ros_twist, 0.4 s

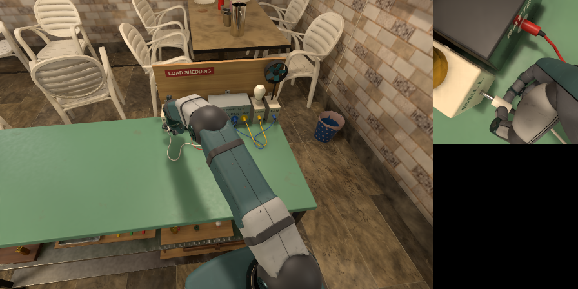R 780 192 40, 44 64 -63, 0 -71 -71, 2, tips 19 34 106, 18 57 108, 7 45 63. Base. Head -15 49. Camera 16 153 769, 64 -17 -75, -26 -97 0

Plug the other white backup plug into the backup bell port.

twist: {linear: {x: 0.018, y: -0.002, z: -0.001}, angular: {x: 0.00, y: 0.00, z: 0.00}}
gripper: {position: 0.000}
thumb: {thumb_x: 0.000, thumb_y: 0.008, thumb_z: -0.003}
index: {index_x: 0.002, index_y: -0.008, index_z: -0.005}
middle: {middle_x: 0.000, middle_y: 0.000, middle_z: 0.000}
cmd_vel: {linear: {x: 0.000, y: 0.000}, angular: {z: 0.000}}
head: {pan: 0.00, tilt: 0.00}
